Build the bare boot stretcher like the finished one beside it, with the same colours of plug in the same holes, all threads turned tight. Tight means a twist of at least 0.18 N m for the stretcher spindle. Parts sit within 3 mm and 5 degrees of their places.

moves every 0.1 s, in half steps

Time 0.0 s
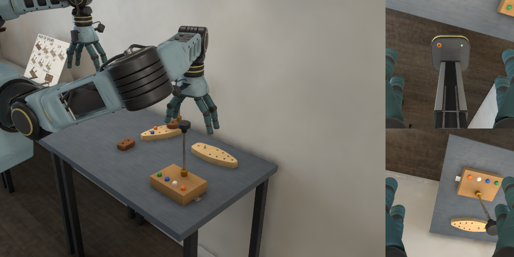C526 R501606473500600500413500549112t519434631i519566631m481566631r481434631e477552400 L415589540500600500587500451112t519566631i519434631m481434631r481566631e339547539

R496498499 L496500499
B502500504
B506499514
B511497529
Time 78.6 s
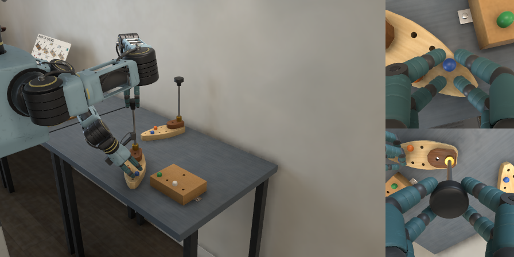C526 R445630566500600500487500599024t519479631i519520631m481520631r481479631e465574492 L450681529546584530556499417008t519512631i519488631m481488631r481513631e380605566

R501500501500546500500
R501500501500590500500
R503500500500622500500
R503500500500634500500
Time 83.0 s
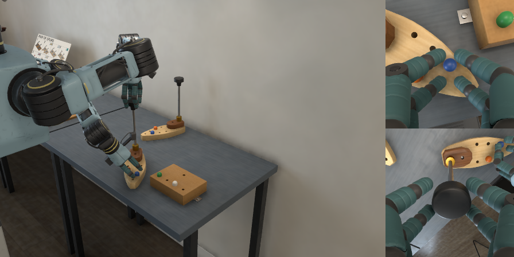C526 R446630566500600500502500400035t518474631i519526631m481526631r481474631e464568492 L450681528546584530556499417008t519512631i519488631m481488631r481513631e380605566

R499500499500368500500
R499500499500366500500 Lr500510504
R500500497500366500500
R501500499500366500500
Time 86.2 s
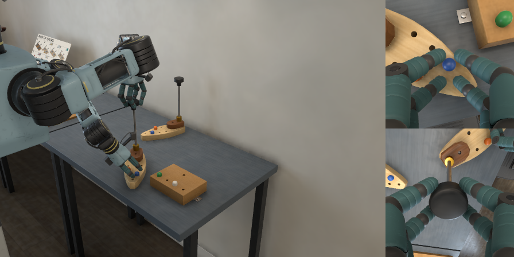C526 R446630565500600500441500419022t519480631i519518631m481520631r481477631e464566491 L450681528546584529555499417008t519512631i519488631m481488631r481512631e380605566

R499502499500634500500 Lr500510503
R499502499500634500500
R499500499500634500500
R499500499500634500500
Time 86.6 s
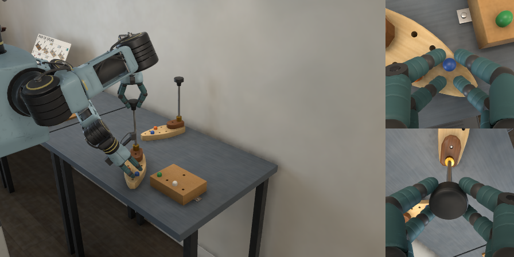C526 R446630565500600500401500488021t519480631i519518631m481520631r481477631e464564491 L450681528546584529556499417008t519512631i519488631m481488631r481512631e380605566

R497500500500634500500e489482503
R497500500500634500500
R499502501500634500500i500498499
R499502501501626501500
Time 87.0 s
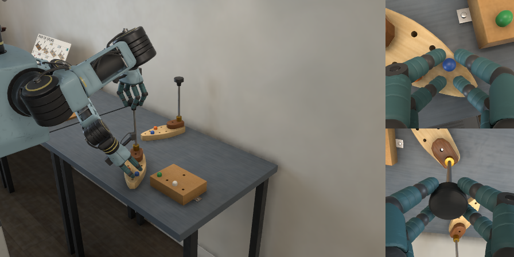C526 R445630565501600500423500564020t519480631i519517630m481521631r481478631e462561492 L450681528546584529555499417008t519512631i519488631m481488631r481512631e380605566

R500502500500590500500
hold
hold
hold
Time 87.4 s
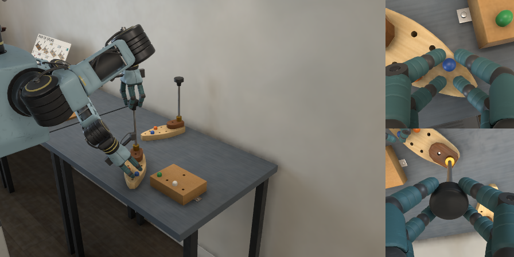C526 R446630566501600500444500583021t519481631i519517630m481521631r481478631e461560492 L450681528546584529555499417008t519512631i519488631m481488631r481512631e380605566

hold
R500500500501504501500t500504499i500498500m500492498r500505499
R500500500501498501500t500501500i500499500m500497499r500502500 Lr500510504
R500500500500460500500t500499500i500501500m500501500r500499500
R500502500500418500500t500497500i500503500m500504500r500497500
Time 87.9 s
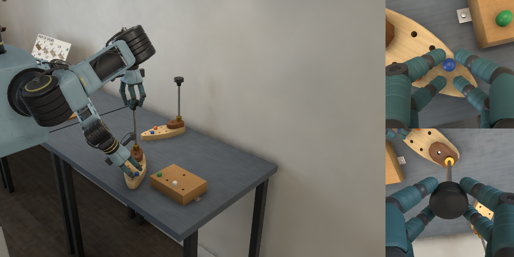C526 R445630566500600500434500575023t519480631i519519631m481522631r481476631e461560492 L450681528546584530555499417008t519512631i519488631m481488631r481512631e380605566

R503502500500388500500t500495500i500504500m500505500r500495500
R506502500500376500500
R506500500500372500500r500498500
R503500500500372500500r500501500 Lr500510505
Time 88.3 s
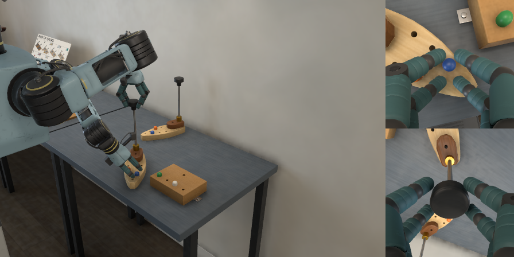C526 R446630566500600500400500509032t519475631i519523631m481526632r481473631e463563492 L450681528546584530555499417008t519512631i519488631m481488631r481512631e380605566

R501500499499372499500
R501500499499372499500
R501500499500372500500 Lr500510504
R500500500500372500500t500505500i500496500m500494499r500505500
